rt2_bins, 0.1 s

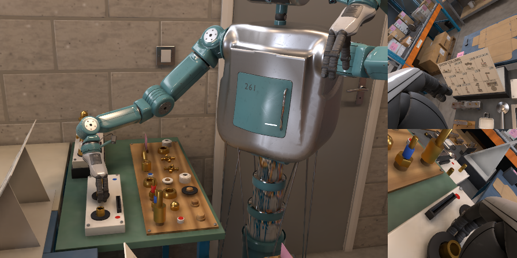R 521 -345 37, 0 0 -100, 50 86 0, 50, tips 15 13 124, 21 78 126, 4 78 125. L 401 319 530, 0 0 -100, -100 0 0, 96, tips 15 12 123, 21 -106 124, 4 -106 125. Base. Camera 1289 598 696, -75 -56 -34, -61 79 3

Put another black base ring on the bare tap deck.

0 128 128 128 128 128 126 160 127 122 129 129 132 128 128 131 128 128 128 128 128 128 128 0 128 128 128 128 128 128 128 128 128 128 128 128
